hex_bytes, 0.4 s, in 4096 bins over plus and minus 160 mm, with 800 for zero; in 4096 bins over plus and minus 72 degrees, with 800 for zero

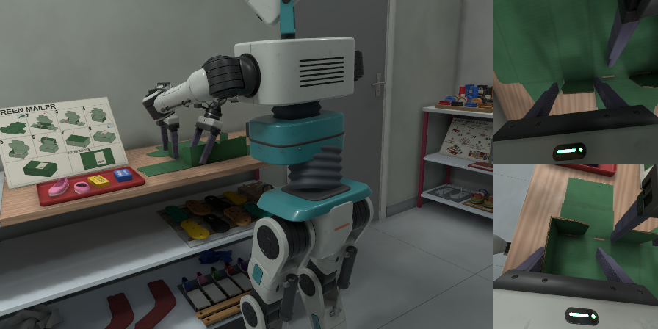R -222 385 1459, -41 88 -26, -55 0 84, 106. L -340 373 1550, -5 99 16, 54 16 -83, 90. Base. Camera 1253, -2 28 96, 100 6 0

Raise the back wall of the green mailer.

8008008008008008003027E184E8028008008004CE800800800
